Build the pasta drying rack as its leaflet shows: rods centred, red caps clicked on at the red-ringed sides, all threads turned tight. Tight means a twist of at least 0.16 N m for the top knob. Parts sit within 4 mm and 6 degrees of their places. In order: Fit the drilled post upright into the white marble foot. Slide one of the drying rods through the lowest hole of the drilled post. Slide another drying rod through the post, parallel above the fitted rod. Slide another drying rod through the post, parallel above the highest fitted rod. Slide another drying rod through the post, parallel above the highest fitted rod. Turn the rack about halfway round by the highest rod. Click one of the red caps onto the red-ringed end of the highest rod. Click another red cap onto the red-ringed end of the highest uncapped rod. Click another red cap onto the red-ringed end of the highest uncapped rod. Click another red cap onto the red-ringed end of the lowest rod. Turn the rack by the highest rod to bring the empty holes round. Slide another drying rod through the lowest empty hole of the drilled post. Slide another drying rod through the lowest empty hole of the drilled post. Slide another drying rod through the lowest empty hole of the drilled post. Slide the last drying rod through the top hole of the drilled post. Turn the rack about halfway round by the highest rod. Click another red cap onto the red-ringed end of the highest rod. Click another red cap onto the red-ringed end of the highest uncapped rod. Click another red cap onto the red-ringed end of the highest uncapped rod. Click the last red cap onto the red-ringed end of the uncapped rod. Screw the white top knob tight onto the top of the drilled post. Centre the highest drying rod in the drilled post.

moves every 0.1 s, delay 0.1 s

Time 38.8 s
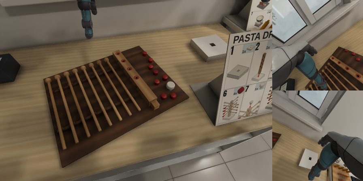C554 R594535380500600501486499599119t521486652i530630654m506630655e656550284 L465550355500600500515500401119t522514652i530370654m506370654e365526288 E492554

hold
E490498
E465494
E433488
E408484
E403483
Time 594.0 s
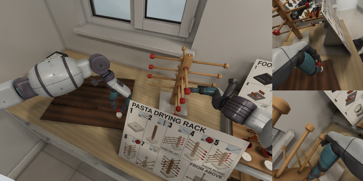C548 R579629370436538566576546547119t522487652i530630654m506630655e655584228 L478644352479594472403477495012t522460653i534426655m509427654e368587310 E517548

L510489517487475507500
L510490516486475506500
L509490517486475505500t502490497m500501500
L509491517485475504500
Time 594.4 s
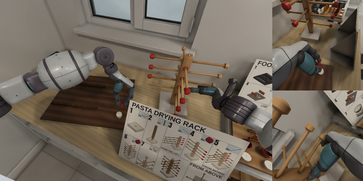C548 R579629370436538566576546547119t522487652i530630654m506630655e655584228 L482639357484584448413463467012t522460653i534426655m509427654e375588316 E517548

L508491517485475502500
L508493516485475501500e503500502
L507493516485475499500e499500500
L507494515485474498500
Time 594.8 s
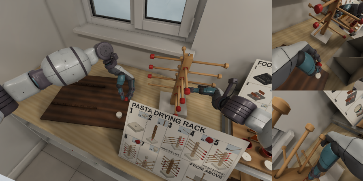C548 R579629370436538566576546547119t522487652i530630654m506630655e655584228 L487635363503571429429451449012t521459653i534426655m509427654e378589318 E517548

L507496515485474496500
L507495514486475495500
L506496514486475494500
L506497514487474493500
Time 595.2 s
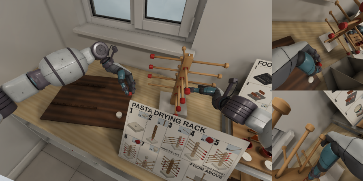C548 R579628370436538566576546547119t522487652i530630654m506630655e655584227 L491632369532554422448442438012t521459653i534426655m509427654e377591316 E517548

L506498513487474491500
L506498512488474490500
L506499512489474489500e485506480
L507499511490474488500e484506479
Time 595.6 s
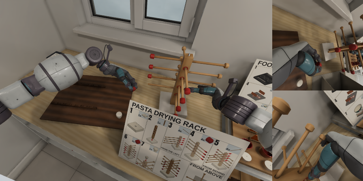C548 R579628370436538566576546547119t522487652i530630654m506630655e655584227 L495630375564535431464435433012t521459653i534426655m509427654e372594310 E517548

L507500510491474487500
L508502510492474486500
L508501510493475486500
L512502507494478488500
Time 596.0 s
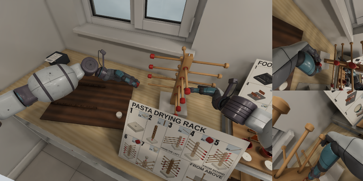C548 R579628370436538566576546547119t522487652i530630654m506630655e655584227 L499629381588514455477431431012t521459653i534426655m509427654e367597301 E517548

L517500503496483491500
L522500499498490494500
L523500496499496497500
L515500497
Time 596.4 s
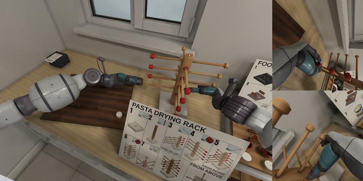C548 R579628370436538566576546547119t522487652i530630654m506630655e655584228 L505628384597500477484429431012t521459653i534426655m509427654e366601297 E517548

hold
hold
hold
hold
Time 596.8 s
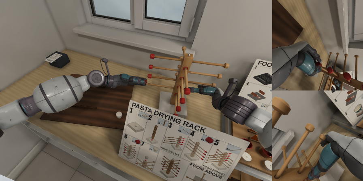C548 R579628370436538566576546547119t522487652i530630654m506630655e655584228 L509628383598499478484429431012t521459653i534426655m509427654e368602298 E517548

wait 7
Lt502491498m500503499
hold
hold
hold
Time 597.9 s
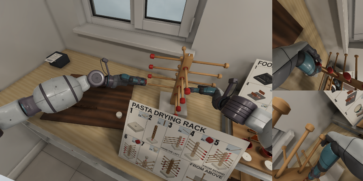C548 R579628370436538566576546547119t522487652i530630654m506630655e655584228 L509628383598499478484429431012t521460653i534427655m509427654e368602298 E517548

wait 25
Lt503489497m500502499
hold
hold
hold
hold
hold
hold
hold
hold
hold
hold
hold
hold
L503503497500498504500
R499499501 L505505494501496506500e494485507
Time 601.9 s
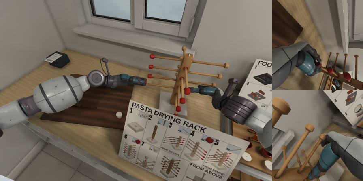C548 R579628370436538566576546547119t522487652i530630654m506630655e655584228 L509628383598499478484429431012t521460653i534427655m509428654e368602298 E517548

L508504495e497488507
R499500500 L509504497e503499504
L509504500500501499500e508507502
L508505502499502497500e508509501
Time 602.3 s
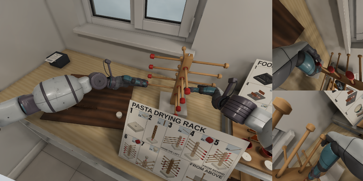C548 R579628371436538567576546547119t522487652i530630654m506630654e655584228 L512630381598504482490429430012t521460653i534427655m509428654e367599301 E517548

Le506507501
hold
hold
L500500500
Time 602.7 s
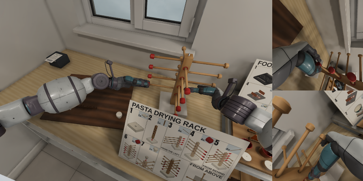C548 R579628370436538566576546547119t522487652i530630654m506630654e655584228 L514631382598502480487429431012t521460653i534427655m509428654e369601301 E517548

hold
hold
hold
L500501500
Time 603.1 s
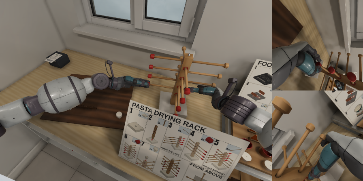C548 R579628370436538566576546547119t522487652i530630654m506630655e655584228 L514631382598502480487429431012t521460653i534427655m509428654e369601301 E517548

hold
hold
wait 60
Lt503490498i498508498m500501500
Lt501495499i499504499
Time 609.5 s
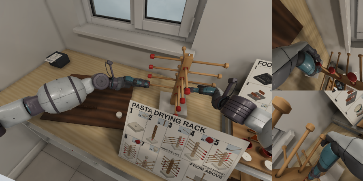C548 R579628370436538566576546547119t522487652i530630654m506630655e655584228 L514632382598502480487429431012t521460653i534427655m509428654e369601301 E517548

Lt500501500i500501500m500500499
Li500500499m500500499
Lt500501500i500499500m500499500
hold
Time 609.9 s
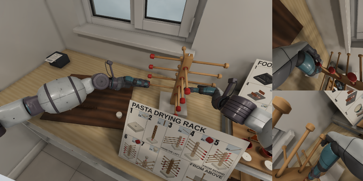C548 R579628370436538566576546547119t522487652i530630654m506630655e655584228 L514632382598502480487429431014t521462653i534426655m509427654e369601301 E517548

Lt500501500i500498500m500498500
Lt500504500i500496500m500495500
Lm500495500
Lt501502500i500496500m500496500
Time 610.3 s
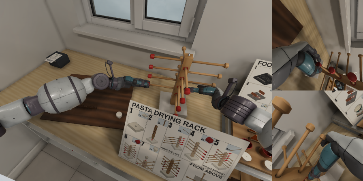C548 R579628370436538566576546547119t522487652i530630654m506630655e655584228 L514632382598502480487429431018t520463653i534424655m509425654e369601301 E517548

Lt501499500i500498500
L497500500m500499500
L492500501
L489500503
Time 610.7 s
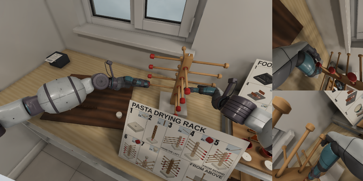C548 R579628370436538566576546547119t522487652i530630654m506630655e655584228 L513632382598502480487429431023t521464653i534420655m509421654e369601301 E517548

L489499504500500499500i499500500
L492498503
L496499501500501499500
hold
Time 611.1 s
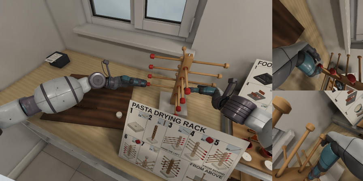C548 R579628370436538566576546547119t522487652i530630654m506630655e655584228 L509631383598501480486429431023t521464653i533420655m509421654e368601299 E517548

Li500501500
Lt500496500i500505500m500503500
Lt500495500i500506500m500504500
Lt500495500i500506500m500504500
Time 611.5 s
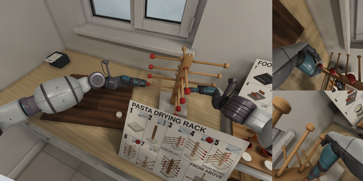C548 R579628370436538566576546547119t522487652i530630654m506630655e655584228 L509631383598501479485429431019t521462653i533422655m509422654e368601299 E517548

Lt500495500i500506500m500504500
Lt500496500i500506500m500504500
Lt500496500i500506500m500504500
Lt500495500i500507499m500504500
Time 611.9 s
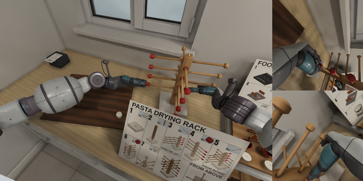C548 R579628370436538566576546547119t522487652i530630654m506630655e655584228 L509631383598501479485429431007t522456653i533430655m509427654e368601299 E517548

Lt500495500m500504500
Lt500495500m500505500
Lt500495500i500501500m500505500
Lt500498500i500499500m500502500
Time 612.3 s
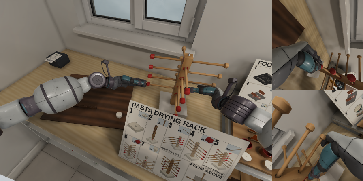C548 R579628370436538566576546547119t522487652i530630654m506630655e655584228 L509631383598501479485429431000t522451653i533435654m509432654e368601299 E517548

Lt500492497i499504499m500503498
Lt502482493i498509497m499507496
Lt503473488i497514495m499512494
Lt502482493i498510496m499508497
Lt501490497i498506498m500503499
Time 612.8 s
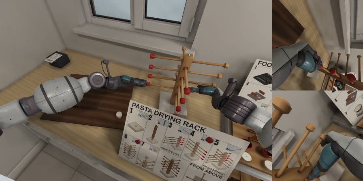C548 R579628370436538566576546547119t522487652i530630654m506630655e655584228 L509631383598501479485429431000t521446652i534437654m509436653e368601299 E517548

Lt500498499i499501499m500499500
Lt500500499i500499500m500498501
hold
hold
Lt500499500i500501500
hold
hold
Lt500498500
Li499502499
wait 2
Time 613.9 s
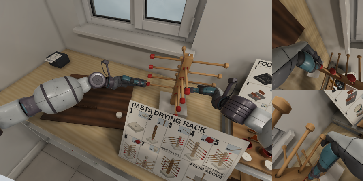C548 R579628370436538566576546547119t522487652i530630654m506630655e655584228 L509631383598501479485429431000t521448653i534436654m509434654e368601299 E517548

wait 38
L502500500
L503499499
L504499499
L504499499
R498500501 L506500498
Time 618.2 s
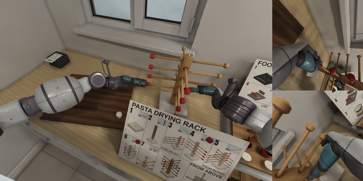C548 R579628370436538566576546547119t522487652i530630654m506630655e655584228 L510631382598500479485429431000t521448653i534436654m509434654e368601299 E517548

R495500501 L507500497
R492500501 L508500497
R490499501 L510499496t502488496i498507498m500504498
R488499502 L512499495t503477491i497512495m499508496
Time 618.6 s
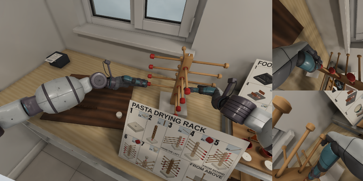C548 R579628370436539567576545547119t522487652i530630654m506633654e655584228 L511631382598501479486429431000t521448653i534435655m508436653e368601300 E517548

R487499503m500495501e493511505 L514499495t504472488i496514494m499511495
R486500503501500501500m500493502e493512505 Lt503475489m499509495
Rm500491503e494510506 Lt503480492i497512496m500506497
Rm500490504 L513500494t503485494i498510496m500504498
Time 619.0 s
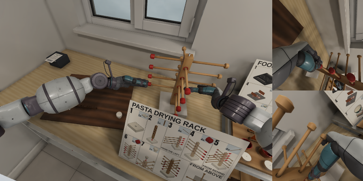C548 R579629371437539567576545546119t522486652i530630654m506636652e654586228 L512631382598501480487429431000t521446652i533436655m508438653e369601300 E517548

Rm500488504 Lt502490496i499507497m500502499
Rm500487504 Lt501494498i499504498m501500500
Rm500487504 Lt501497499i499503499m501499501
Rm500487504 Lt501496499
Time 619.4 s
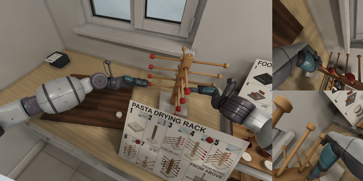C548 R579628371437539567577544546119t522486652i530630654m505634653e654586228 L512631382598501480487429431000t521447652i534436654m508437652e369601300 E517548

Rm501487504
hold
R487499502m501488503 L511500496t500495499i498506498
R491499501 L508500496
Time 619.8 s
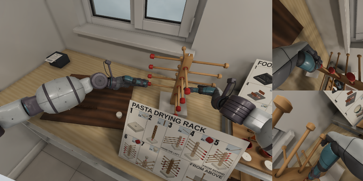C548 R579628371437539567577544546119t522487652i530630654m506631655e654586228 L512631382598501480486429431000t522446652i535435655m509437652e369601300 E517548

R494500500 L505500497t500493498i498507498m500501500
R498500500500501501500 L502499498500501500500
R501500499m500495501 L499499499t501492497i497508497
R506500499m500498500 L496500500t501491497m500502499
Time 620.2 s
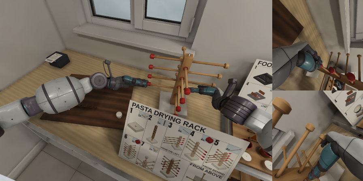C548 R580628370436538567576545547119t522487652i530630654m506624656e655586227 L512631382598501479486429431000t522446652i535435656m509436653e368601299 E517548

R508500498m500501499 L494500501t501490496i497508496m499503498
Rm500505499 Lt501491497i499505498m499503499
Rm500508498 Lt501489496i499506497m499504498
Lt502487495i498508497m500505498
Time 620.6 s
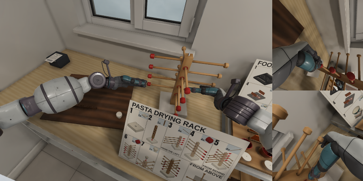C548 R582628370437538567576545546119t522487652i530630654m506623656e655585225 L510631382598501479485429431000t522446652i534436655m508436653e368601299 E517548

Rm500504499 Lt502486495
Lt502485494m500506497
Rm500501500 Li497509496
hold
